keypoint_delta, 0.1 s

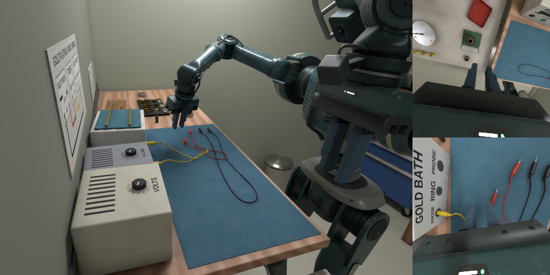R -90 365 918, -19 95 24, 80 1 60, 20. L 190 179 312, -9 100 -3, -34 0 94, 20. Base. Camera 453, 2 41 91, 100 -5 0

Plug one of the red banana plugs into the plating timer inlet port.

R507505507505500511512500501 B500500500
